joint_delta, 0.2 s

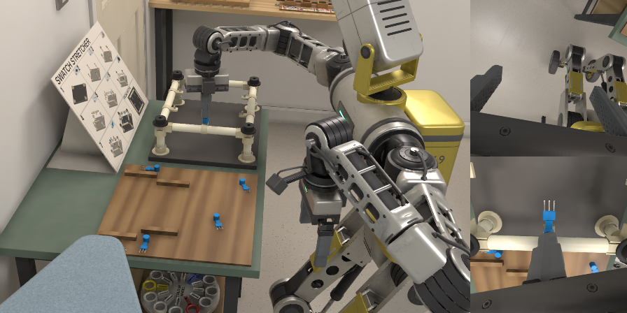R joints 76 73 -65 113 -89 102 124, 384 -340 137, 0 0 -100, -100 -8 0, 0. L joints 89 84 -53 139 119 -112 61, 239 295 223, 0 0 -100, 0 -100 0, 110. Torso joints 349. Base. Camera 508 1121 920, -12 -84 -53, -99 11 5

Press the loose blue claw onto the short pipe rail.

R497500499500498497500500
